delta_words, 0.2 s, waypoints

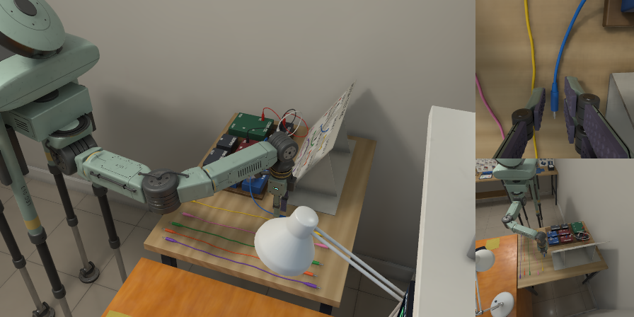R 128 1024 1054, 0 100 0, 38 0 92, 21. Base. Camera 1059, 0 61 79, 100 0 0

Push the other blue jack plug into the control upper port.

R down 17 tipaway 0
